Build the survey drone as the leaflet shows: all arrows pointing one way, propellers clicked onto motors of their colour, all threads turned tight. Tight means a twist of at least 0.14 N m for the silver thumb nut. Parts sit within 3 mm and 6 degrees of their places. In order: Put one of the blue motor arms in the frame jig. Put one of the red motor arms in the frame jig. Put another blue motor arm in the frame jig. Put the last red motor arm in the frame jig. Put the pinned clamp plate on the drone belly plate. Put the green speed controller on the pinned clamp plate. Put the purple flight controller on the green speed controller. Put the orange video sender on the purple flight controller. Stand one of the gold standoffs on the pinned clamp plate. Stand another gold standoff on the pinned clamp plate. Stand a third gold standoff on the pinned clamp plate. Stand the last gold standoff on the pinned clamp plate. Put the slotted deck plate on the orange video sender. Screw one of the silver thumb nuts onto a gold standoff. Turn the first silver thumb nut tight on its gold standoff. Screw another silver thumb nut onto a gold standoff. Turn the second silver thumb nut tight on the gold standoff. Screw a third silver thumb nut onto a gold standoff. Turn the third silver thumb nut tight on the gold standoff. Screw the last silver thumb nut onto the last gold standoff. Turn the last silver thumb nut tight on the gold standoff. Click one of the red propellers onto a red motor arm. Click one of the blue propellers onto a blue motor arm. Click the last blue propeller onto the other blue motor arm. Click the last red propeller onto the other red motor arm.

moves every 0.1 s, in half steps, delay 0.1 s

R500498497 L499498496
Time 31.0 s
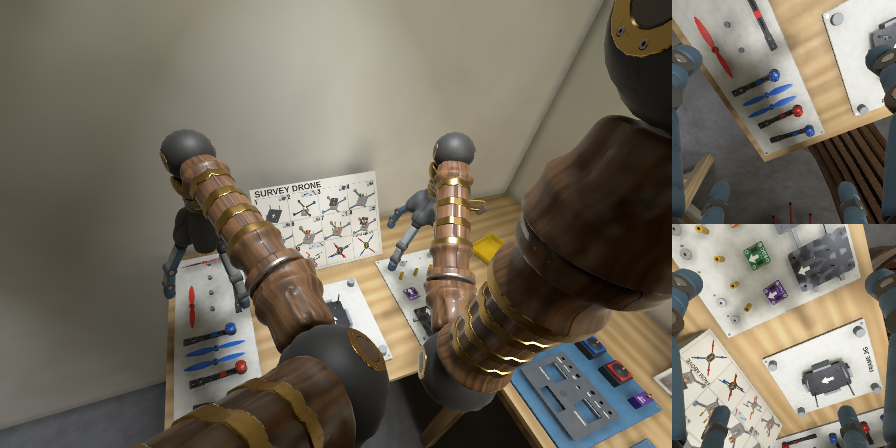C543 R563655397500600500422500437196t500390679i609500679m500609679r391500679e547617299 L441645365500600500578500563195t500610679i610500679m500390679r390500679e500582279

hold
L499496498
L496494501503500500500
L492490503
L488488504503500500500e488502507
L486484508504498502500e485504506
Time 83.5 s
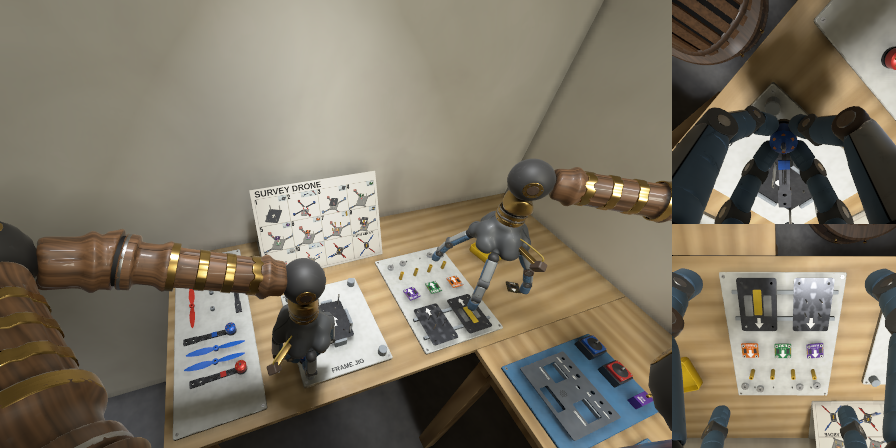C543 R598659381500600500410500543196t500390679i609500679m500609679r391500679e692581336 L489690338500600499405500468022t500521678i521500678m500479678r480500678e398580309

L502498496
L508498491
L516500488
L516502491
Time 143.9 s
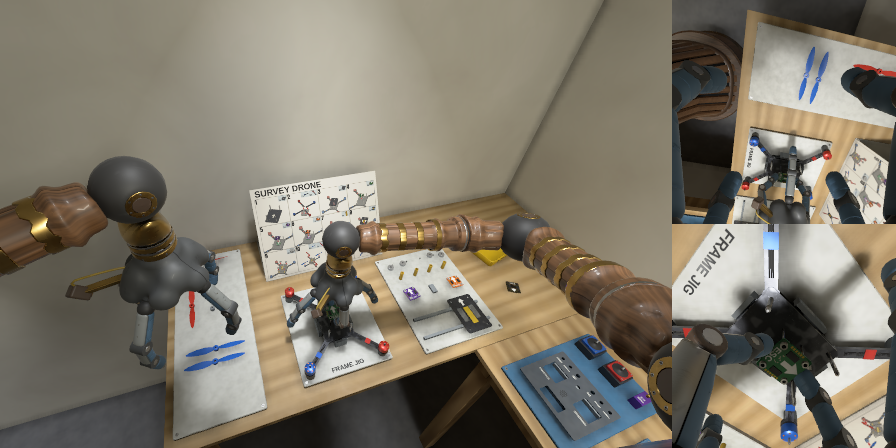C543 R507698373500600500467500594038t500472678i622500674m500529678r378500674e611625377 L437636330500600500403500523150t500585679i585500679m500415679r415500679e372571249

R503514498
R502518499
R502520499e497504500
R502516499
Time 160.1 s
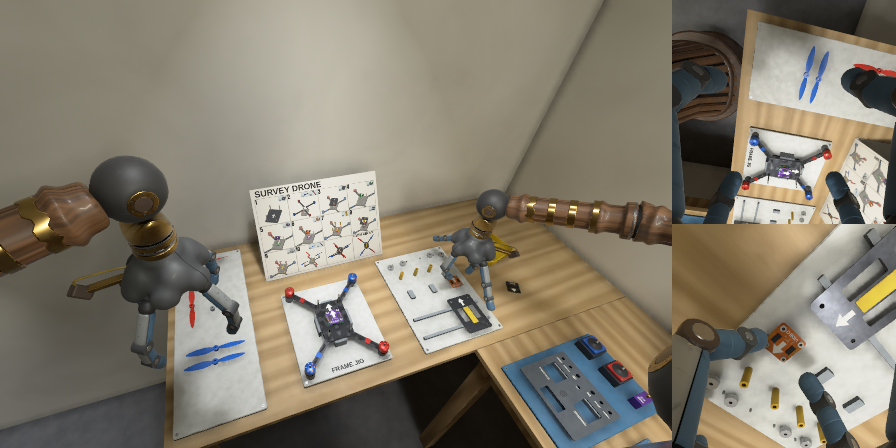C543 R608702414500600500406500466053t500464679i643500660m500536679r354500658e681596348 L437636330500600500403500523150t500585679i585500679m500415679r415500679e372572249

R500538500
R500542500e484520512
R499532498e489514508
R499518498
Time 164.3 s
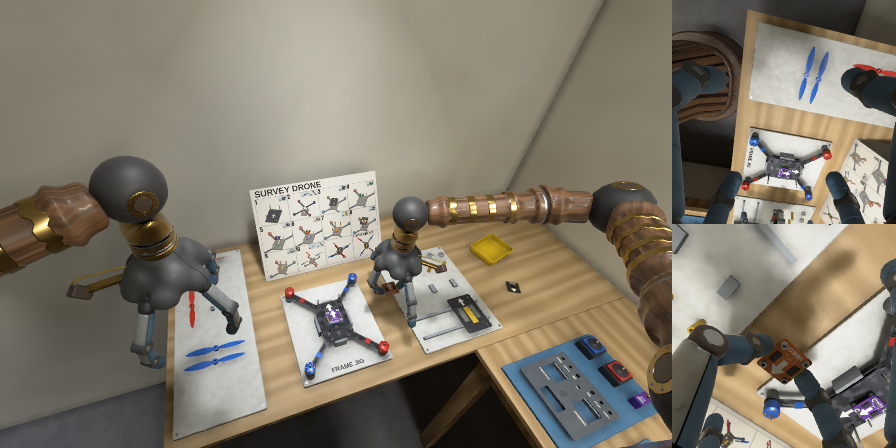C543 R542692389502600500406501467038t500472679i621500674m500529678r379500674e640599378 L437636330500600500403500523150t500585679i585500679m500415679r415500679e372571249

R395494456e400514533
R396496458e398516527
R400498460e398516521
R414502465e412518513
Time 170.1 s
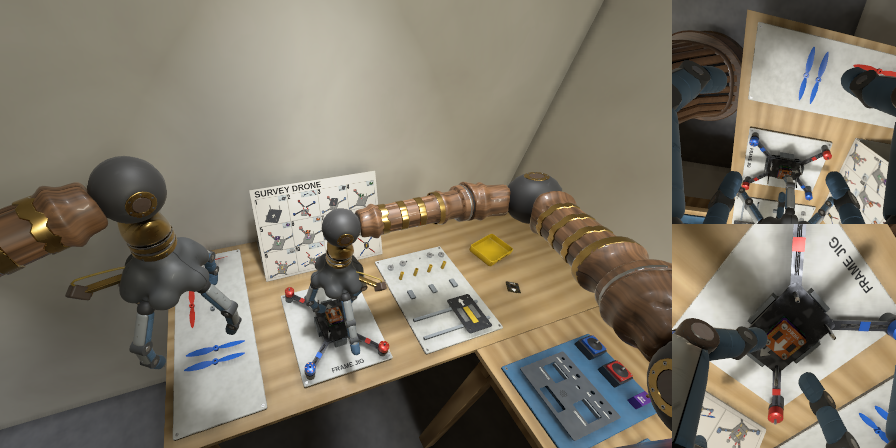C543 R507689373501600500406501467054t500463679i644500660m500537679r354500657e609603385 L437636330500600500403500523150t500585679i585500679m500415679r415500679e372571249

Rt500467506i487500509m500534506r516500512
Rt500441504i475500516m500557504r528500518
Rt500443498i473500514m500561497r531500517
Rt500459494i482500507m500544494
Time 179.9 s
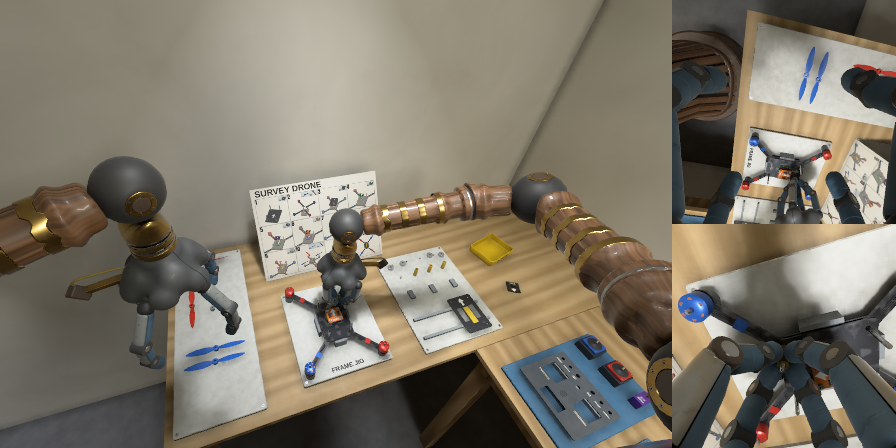C543 R510700387499600500435500424011t500484679i514500680m500515679r485500680e612603385 L437636330500600500403500523150t500585679i585500679m500415679r415500679e372571249

Rt500494500i508500499m500508500r492500499
Rt500495500m500507500r494500500
hold
Ri502500500m500502500r498500500
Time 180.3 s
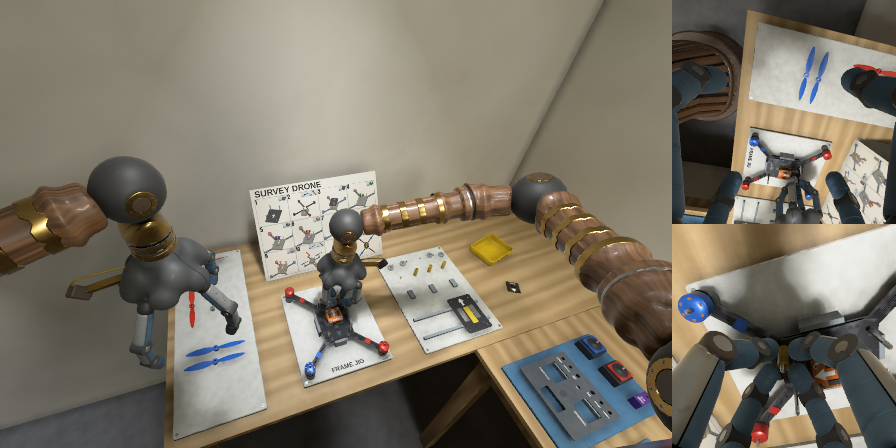C543 R510700387499600500435500424023t500479679i521500679m500521679r479500679e612603385 L437636330500600500403500523150t500585679i585500679m500415679r415500679e372571249

R504490499t500499500i502500500m500502500
R508474501i501500500m500501500
R526458511t500499500r499500500
R552450526
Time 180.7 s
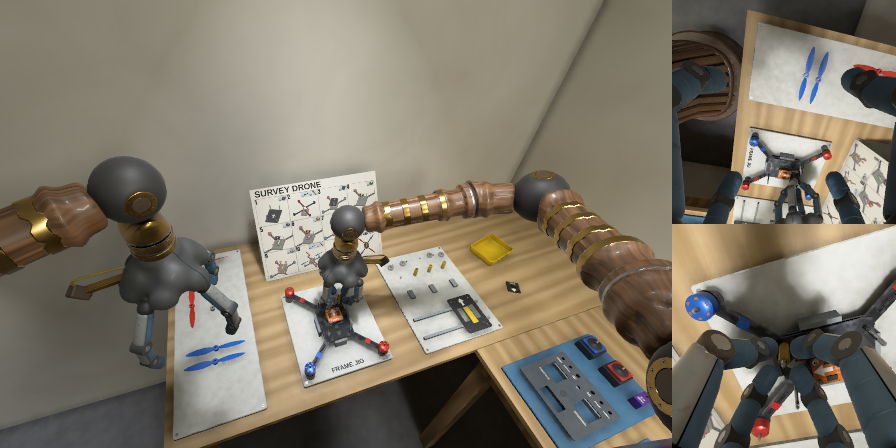C543 R512695388500600500435500424025t500478679i523500679m500523679r478500679e615600385 L437636330500600500403500523150t500585679i585500679m500415679r415500679e372571249

R577458540e567464493
R599476549
R608492554
R609504556e582490473
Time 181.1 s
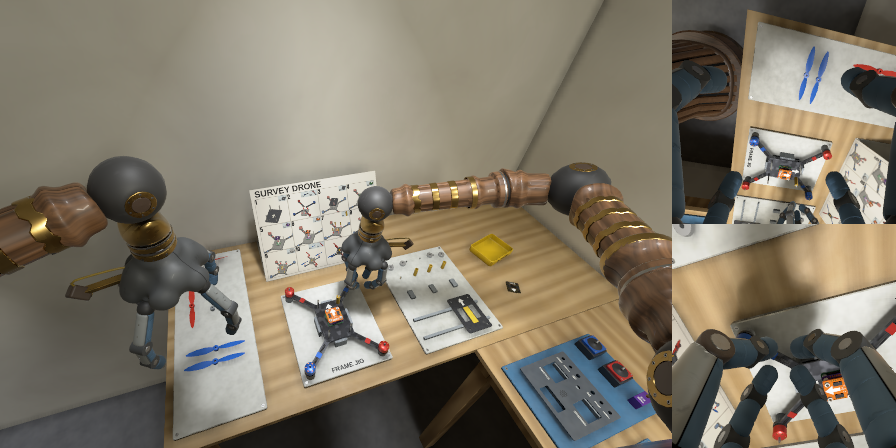C543 R532689398499600500435499424026t500478679i523500679m500523679r477500679e633594381 L437636330500600500403500523150t500585679i585500679m500415679r415500679e372571249

R609510556
R608514554
R607518553e560500470
R605520554500500497500e550500473
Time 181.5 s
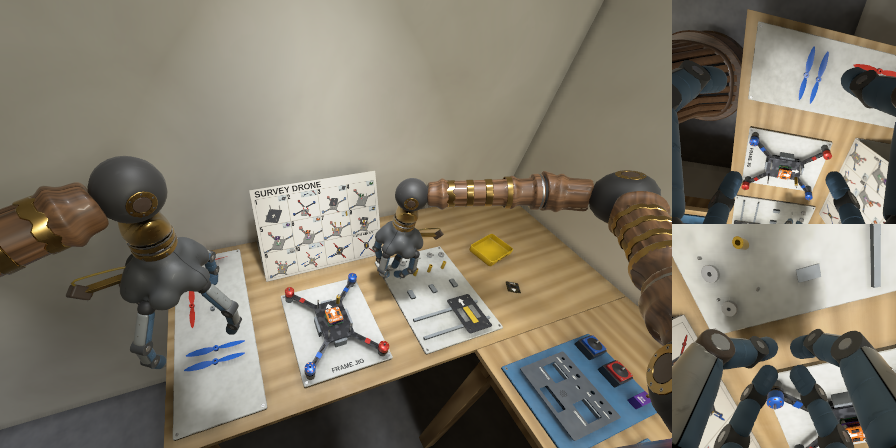C543 R556693411499600500435499424026t500478679i523500679m500523679r477500679e650593374 L437636330500600500403500523150t500585679i585500679m500415679r415500679e372571249

R597520550e545500474
R583520541
R563514531
R542510519
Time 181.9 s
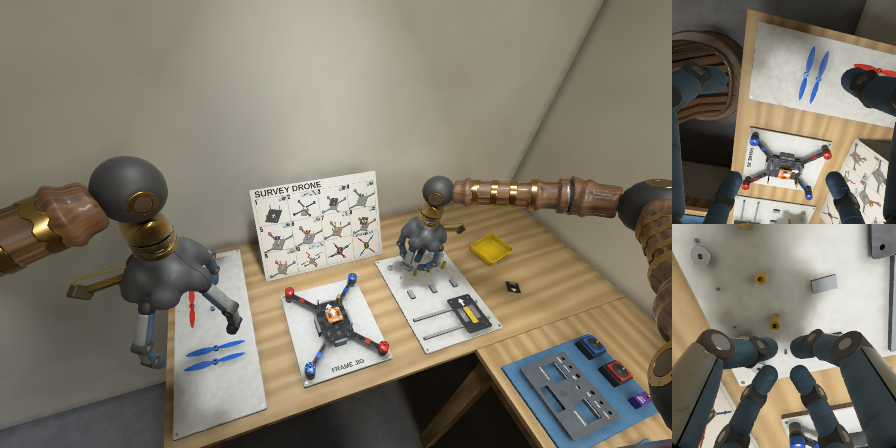C543 R574697421500600499435499424026t500478679i523500679m500523679r477500679e659594368 L437636330500600500403500523150t500585679i585500679m500415679r415500679e372571249

R522504509
R507500502
hold
hold
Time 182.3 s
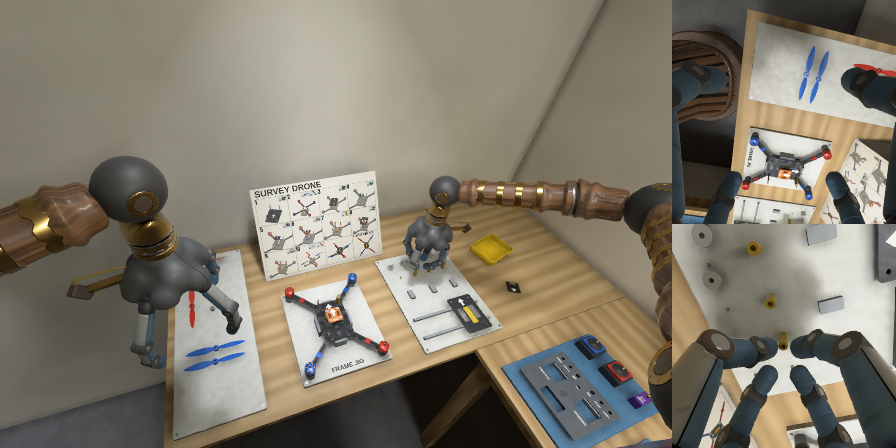C543 R577698422500600500435500424026t500478679i523500679m500523679r477500679e660594367 L437636330500600500403500523150t500585679i585500679m500415679r415500679e372571249

hold
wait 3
R499498498
hold
R500498497
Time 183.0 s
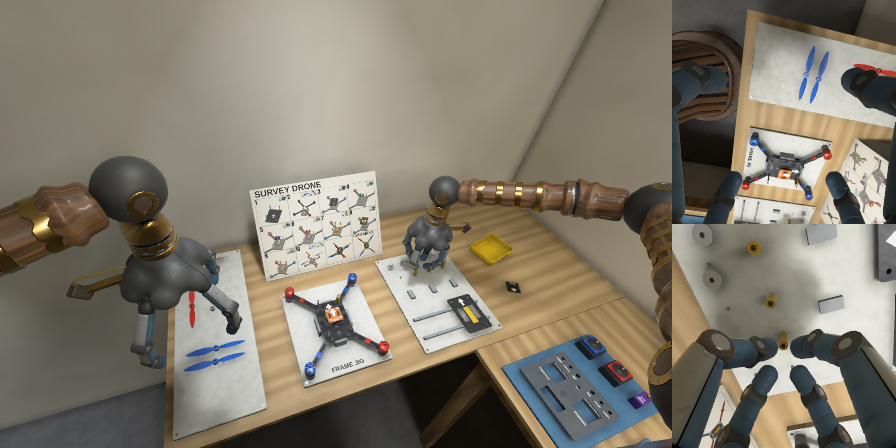C543 R577698422500600500435500424026t500478679i523500679m500523679r477500679e660594368 L437636330500600500403500523150t500585679i585500679m500415679r415500679e372571249

hold
R500500497
R500512497
R502526499
R500536500e486520505
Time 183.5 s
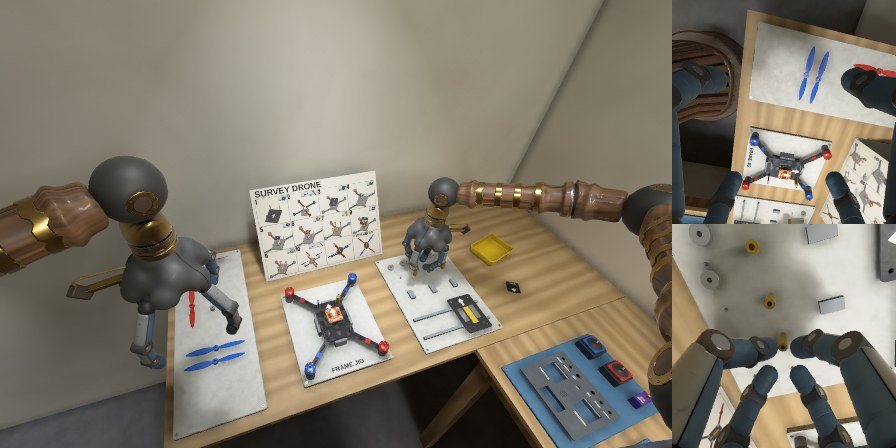C543 R577701422500600500435500424026t500478679i523500679m500523679r477500679e660596368 L437636330500600500403500523150t500585679i585500679m500415679r415500679e372571249

R499540498e485520506
R500532497
R500518497
R499506498
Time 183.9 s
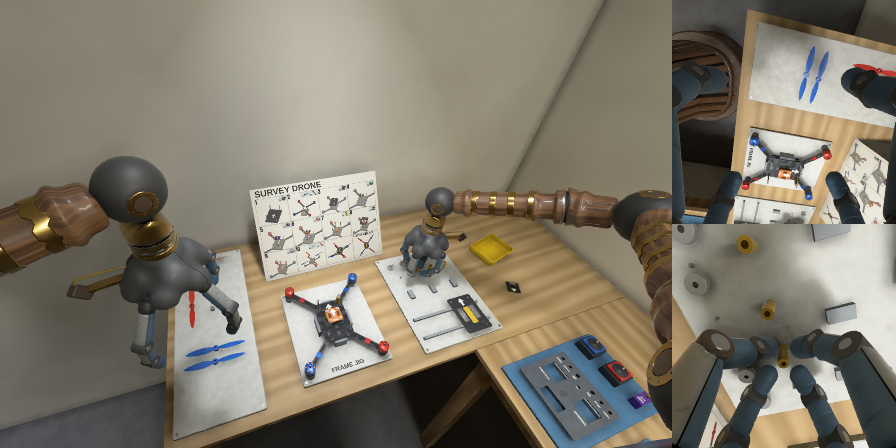C543 R577708422500600500435500424026t500478679i523500679m500523679r477500679e658600368 L437636330500600500403500523150t500585679i585500679m500415679r415500679e372571249

hold
hold
Rt500502500i497500500m500497500r503500500
Rt500504500i495500500m500495500r505500500
Rt500504500m500495500r505500500
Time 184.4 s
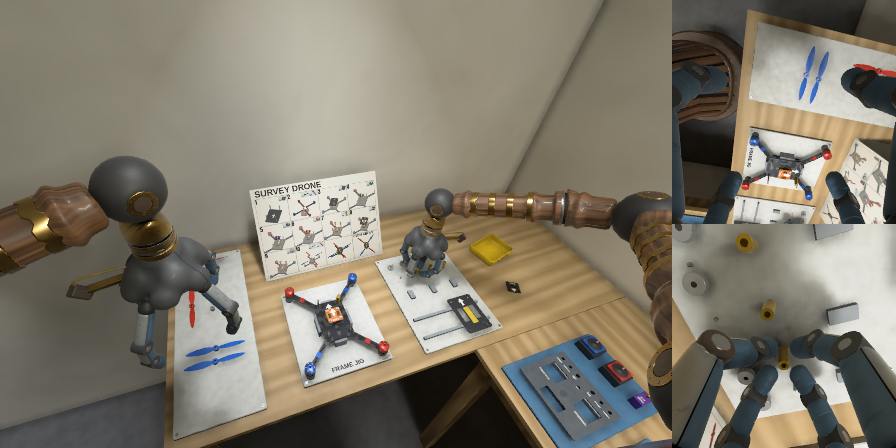C543 R577708422500600500435500424022t500479679i521500679m500521679r479500679e658600368 L437636330500600500403500523150t500585679i585500679m500415679r415500679e372571249

Rt500504500i495500500m500494500r506500500
Rt500504500i495500500m500494500r506500500
Rt500504500i495500500m500494499r506500499
Rt500504500i494500499m500494499r506500499
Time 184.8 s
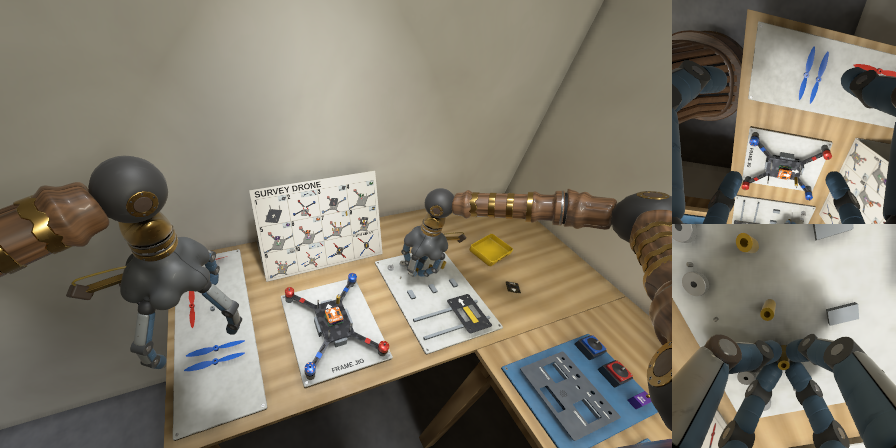C543 R577708422500600500435500424011t500484679i515500679m500514679r486500679e658600368 L437636330500600500403500523150t500585679i585500679m500415679r415500679e372571249

Rt500505500i494500499m500494499r506500499
Rt500502499i496500498m500496498r504500498
Rt500504497i492500495m500492495r508500495
Rt500505495i490500493m500490493r510500493
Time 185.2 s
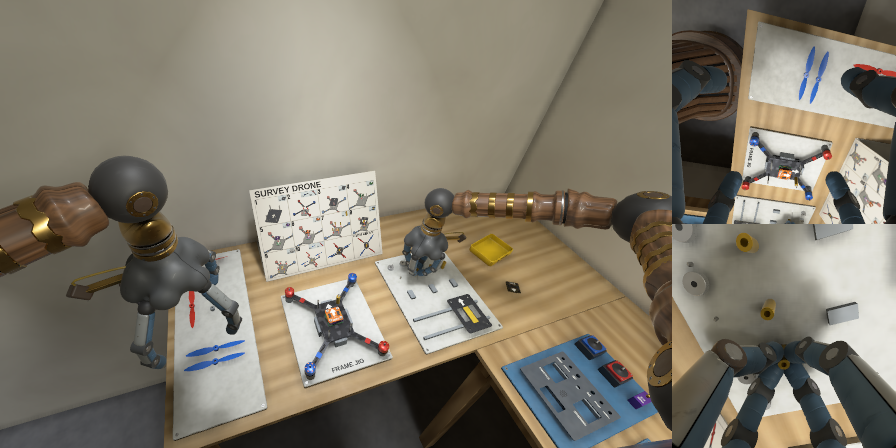C543 R577708422500600500435500424008t500485679i514500679m500513679r487500679e658600368 L437636330500600500403500523150t500585679i585500679m500415679r415500679e372571249

Rt500505496i491501494m500491494
Rt500505497i492501495m500492495
hold
Rr508500496
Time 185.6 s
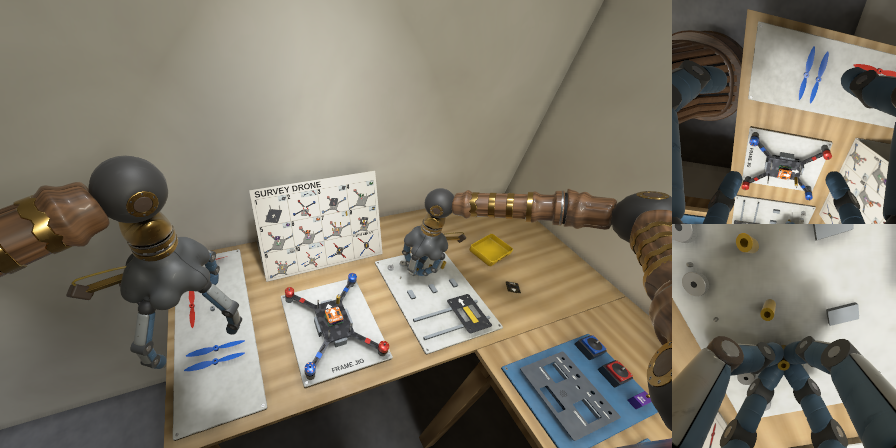C543 R577708422500600500435500424007t500486678i514500678m500512678r488500678e658600368 L437636330500600500403500523150t500585679i585500679m500415679r415500679e372571249

R500496497
R500482497
R498466494
R483452480500506500500
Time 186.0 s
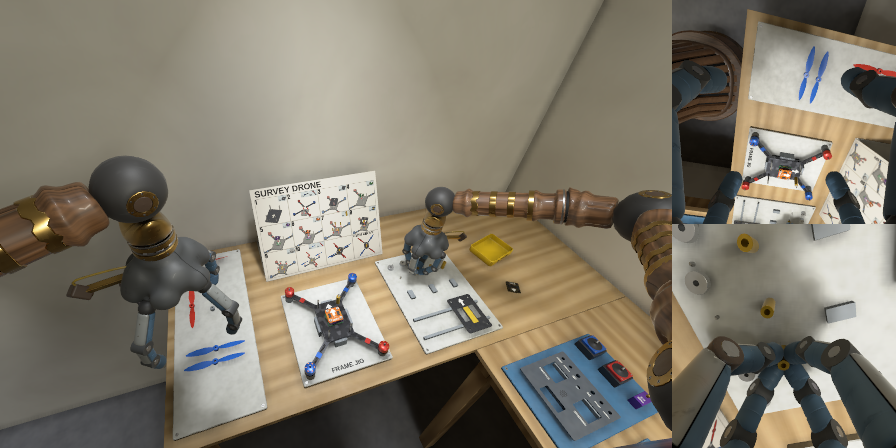C543 R576705422500600500435500424007t500486678i514500678m500512678r487500679e659598368 L437636330500600500403500523150t500585679i585500679m500415679r415500679e372571249

R465446464500514500500
R443452440500522500500e484480515
R427460425499528498500e473486520
R419468418499532498500e461500524
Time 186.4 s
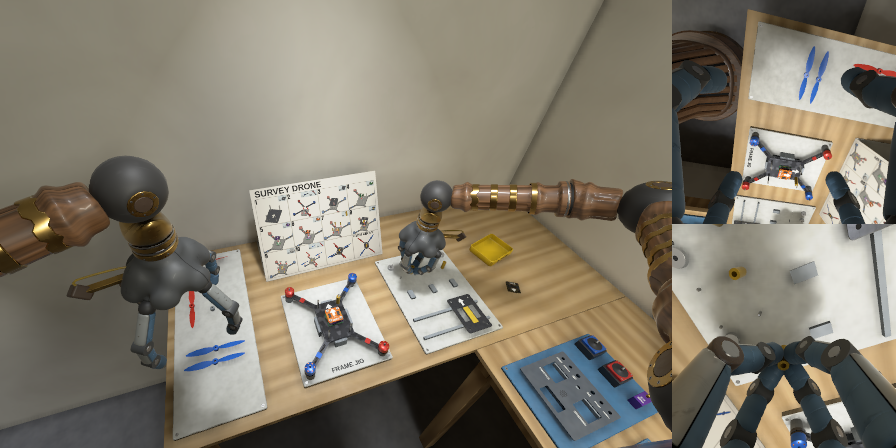C543 R565694410500600500424501435007t500486678i514500678m500512678r487500679e656594370 L437636330500600500403500523150t500585679i585500679m500415679r415500679e372571249

R418474417499532498500e456508525
R417478415498532501500e449514525
R417478415498532501500e445516526
R417482415498532501500e436518528
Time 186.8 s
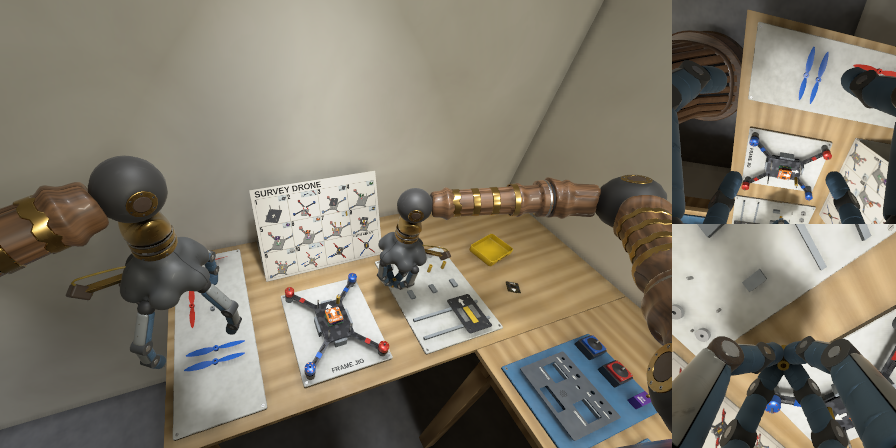C543 R546689392501600500410501456007t500486678i514500678m500512678r487500679e646596375 L437636330500600500403500523150t500585679i585500679m500415679r415500679e372571249

R418484414497532500500
R419484415499532498500
R422486419500530500500
R432490429498526501500e429520518
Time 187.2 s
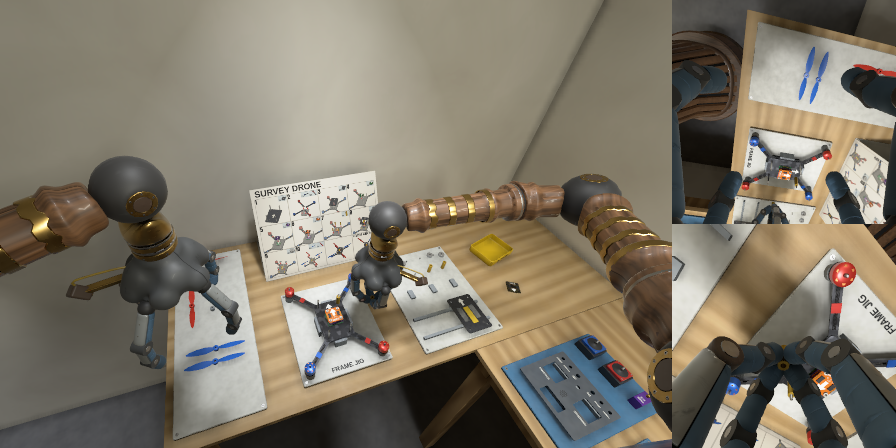C543 R528686373501600500402501479007t500486678i514500678m500512678r487500679e630601381 L437636330500600500403500523150t500585679i585500679m500415679r415500679e372571249

R445490443498520501500i492500496m499493496r509500495
R464494462500514500500
R482496476500508500500
R494498489498504501500
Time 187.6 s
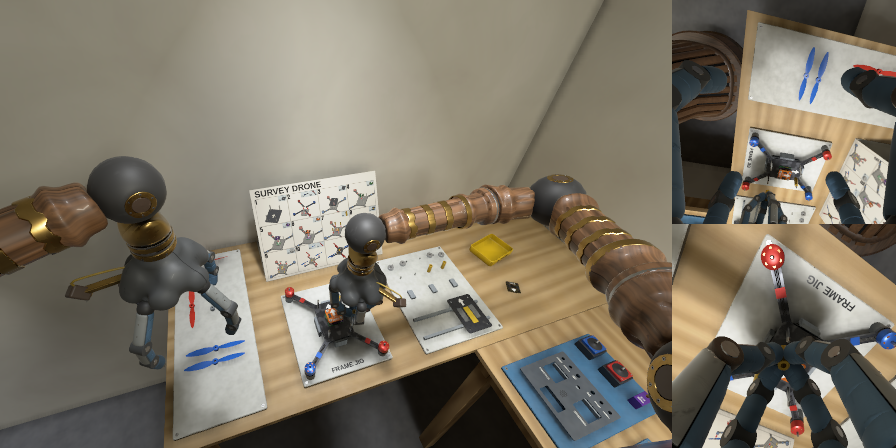C543 R519684364502600500400502491007t500486678i514499678m500512678r487500679e619603383 L437636330500600500403500523150t500585679i585500679m500415679r415500679e372571249

hold
hold
hold
hold
hold
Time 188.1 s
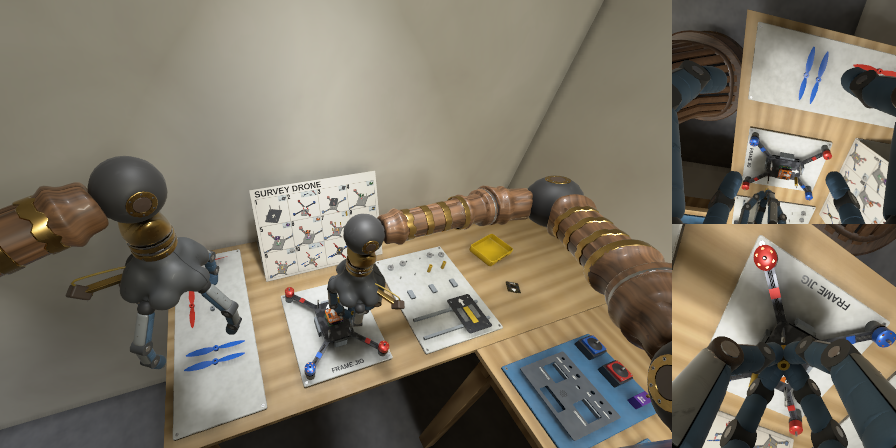C543 R518685364501600499400501491007t500486678i514499678m500512678r487500679e619603383 L437636330500600500403500523150t500585679i585500679m500415679r415500679e372571249

hold
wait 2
R504510499501500502500
R503522498
R503524498503500500500
